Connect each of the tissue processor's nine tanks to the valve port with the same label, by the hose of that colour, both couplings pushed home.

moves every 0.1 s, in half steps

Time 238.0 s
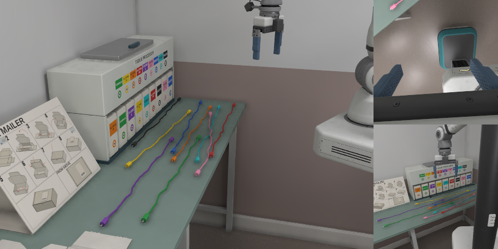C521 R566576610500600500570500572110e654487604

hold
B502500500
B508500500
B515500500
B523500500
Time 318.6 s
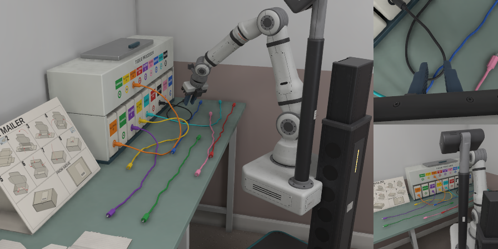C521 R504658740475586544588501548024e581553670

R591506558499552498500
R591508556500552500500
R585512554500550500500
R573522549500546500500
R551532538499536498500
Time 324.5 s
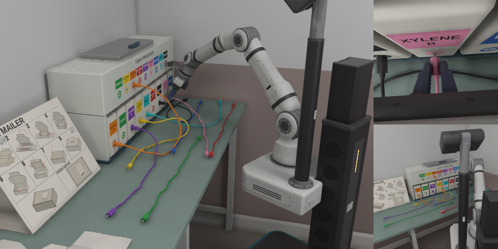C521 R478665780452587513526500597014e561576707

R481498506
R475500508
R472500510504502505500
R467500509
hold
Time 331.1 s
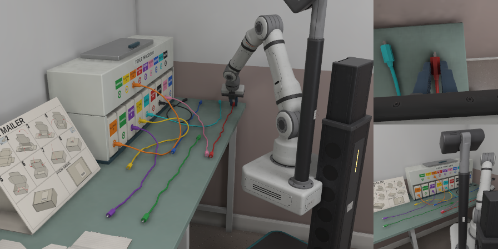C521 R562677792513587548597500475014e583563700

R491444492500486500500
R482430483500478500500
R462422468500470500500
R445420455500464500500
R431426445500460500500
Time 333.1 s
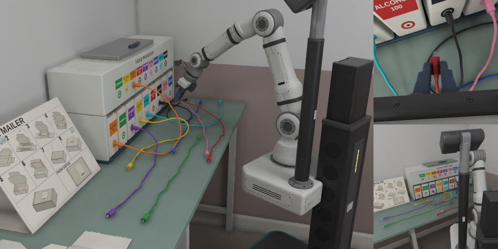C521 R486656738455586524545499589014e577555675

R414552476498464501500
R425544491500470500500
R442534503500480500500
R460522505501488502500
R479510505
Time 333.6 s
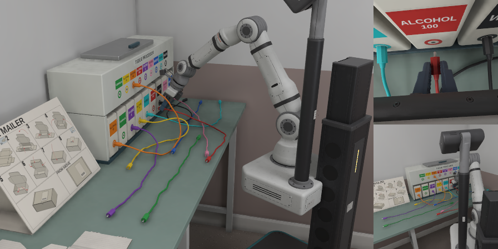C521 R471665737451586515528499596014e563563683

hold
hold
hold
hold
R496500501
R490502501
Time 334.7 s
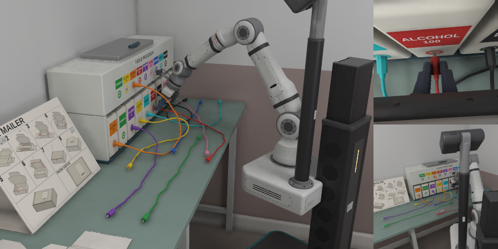C521 R466665738451586514527499596014e560565684

R485500505
R481500506
R475502508
R472502510
R468502511
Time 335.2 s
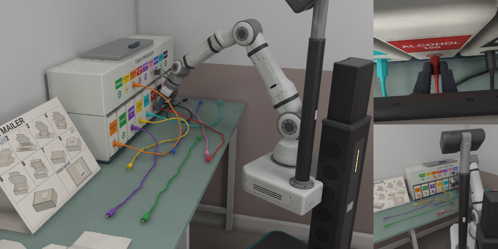C521 R465665738452587514527500596014e559566685

R470502510
hold
hold
R487502504
R496502501
R502500499
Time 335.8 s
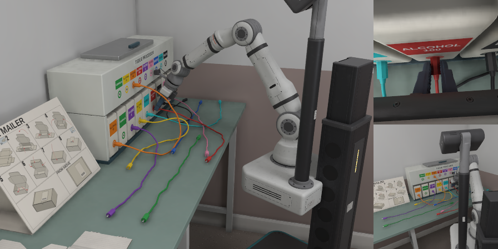C521 R464665738451586514527499596014e559566685

R504500501
hold
hold
R500498500
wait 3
R502500499500500500510
hold
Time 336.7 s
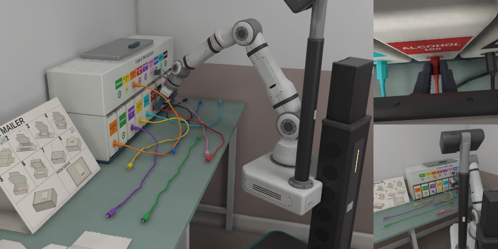C521 R464665738451586514527499596014e559565685

hold
hold
R500498500
R508490497
R517480494
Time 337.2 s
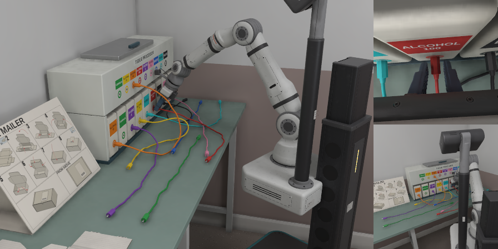C521 R465665738451586514527499596024e560565684

R530466482500496500500
R539458466500488500500
R549456439500478500500
R554460416500468500500
R554468402500464500500
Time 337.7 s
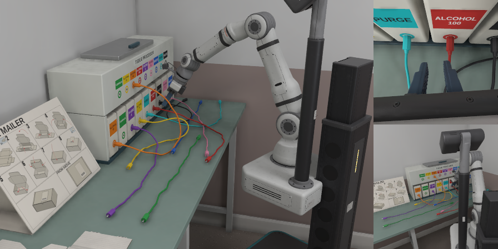C521 R475655726449586508513499599024e572557676

R551474394499462498500
R550478392499460498500
R550480390497460499500
R550482390497460499500
R550484390499460498500
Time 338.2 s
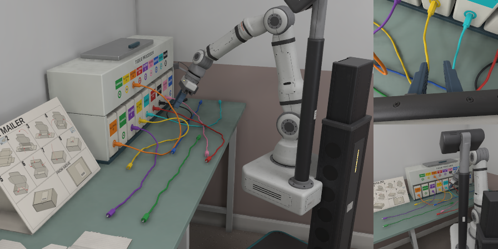C521 R488649699450586490479500598024e587551664

R550488390499460498500
R550494390499460498500
R550504390499460498500
R552512390500460500500
R550518390500462500500
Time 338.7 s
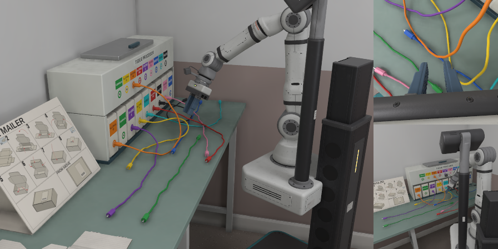C521 R501649672457586474447499585024e600549656

R550524392499462498500
R548526393497460499500
R548528393497460499500
R548528393499460498500
R548530393499460498500
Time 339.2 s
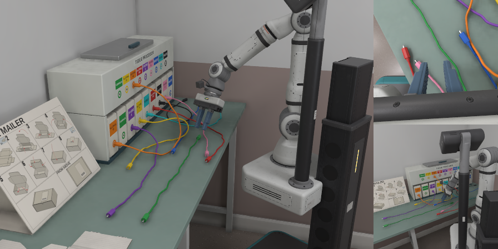C521 R514655644469587461422500563024e606549653

R542536404499464498500
R531544418500468500500
R518546446500476500500
R506544473498484501500
R497530492
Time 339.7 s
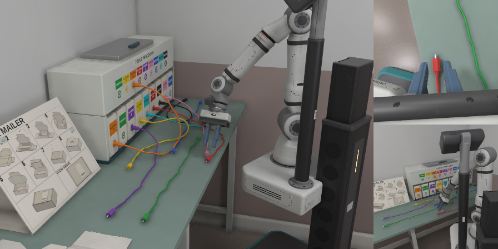C521 R521665627479587455409500542024e600549653

R497514497499498498500
hold
hold
R497510499500490500505
R497520497501482502500
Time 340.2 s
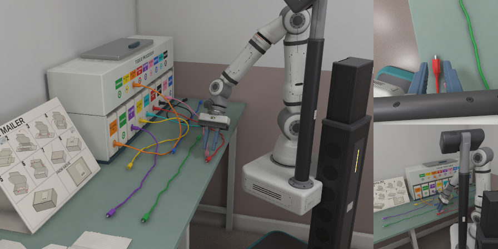C521 R520668627481587454408501539024e596549653

R497528497499476503500
R499528496498478501500
R497532499500484500500
R497532499500492500500
R500526500500496500500
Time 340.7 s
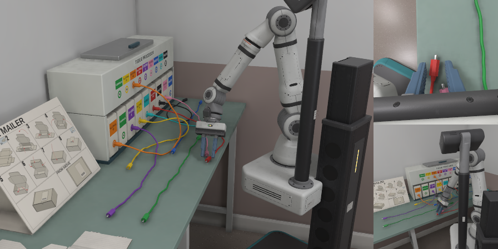C521 R520675626488587451403500524029e584551654

R500518500
R500510500
hold
hold
R502502499500500500471
hold
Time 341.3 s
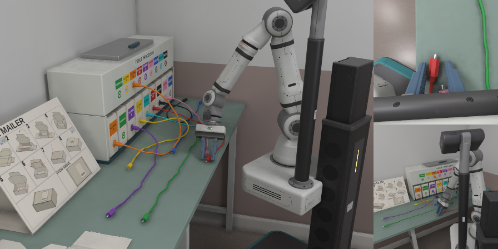C521 R520678626489586451403500523029e581551654

hold
hold
hold
hold
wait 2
R499488504501502502500
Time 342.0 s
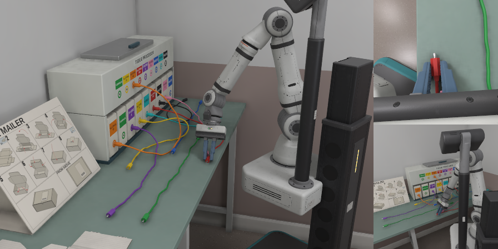C521 R520678626489586451403501523014e582551654

R500472513501506502500
R501448523500516500500
R495432535500526500500
R481422551500536500500
R469420565500542500500
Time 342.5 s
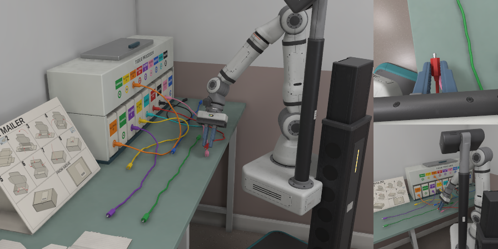C521 R519667631482586453407500536014e597549654

R457426573499546498500
R450432576500548500500
R444436578500548500500
R442438579500546500500
R443440580500546500500
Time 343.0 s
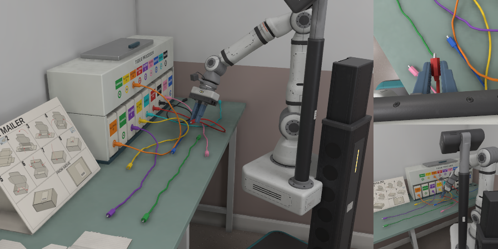C521 R506647653463586465432500573014e605549653

R441440581500548500500
R441440581501548502500
R440440579501548502500
R442440579500548500500
R442440579500548500500
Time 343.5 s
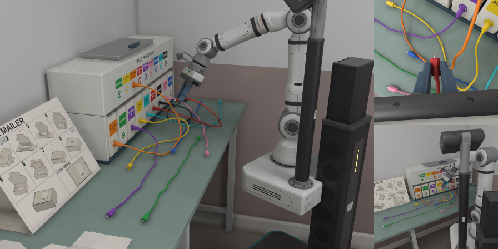C521 R492633671452586481464500593014e602549654

R438444580500548500500
R433448577501548502500
R426458574503548501500
R419470567501546502500
R417490553500542500500
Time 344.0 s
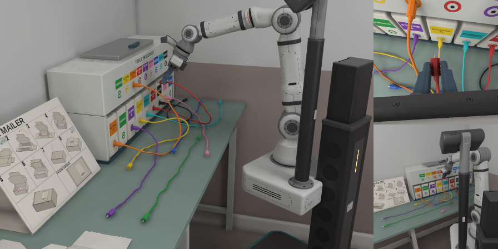C521 R472620693449586505509500600014e589550659

R422504539500536500500
R441510524501524502500
R458510514501512502500
R479506507
R492504501500502500500
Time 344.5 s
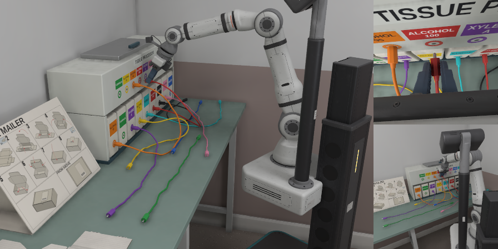C521 R459621699450586514527500596014e575554663

hold
hold
hold
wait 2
R494498502
R489498504
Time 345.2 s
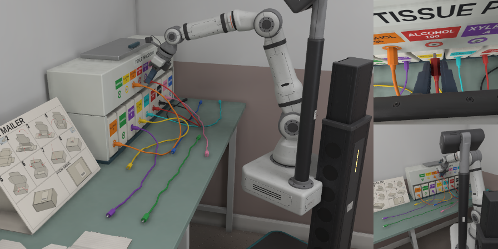C521 R458621699450586514528500596014e575554663

R485500505
R487500504
R487498504
R487498504
R485502505501500502500
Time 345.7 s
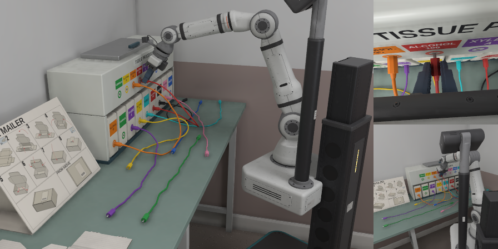C521 R454621700451586514527500596014e571555664

R483500506
R477500508501500504500
R473500509
R468502511502500506500
R464502512503500508500
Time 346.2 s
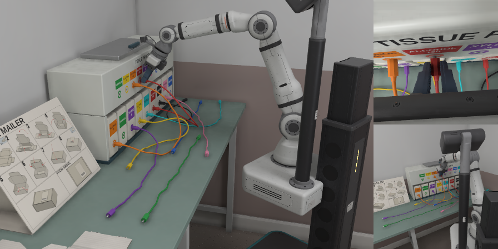C521 R454621700452587514527500596014e569556665

hold
R472502510
hold
hold
R487500504
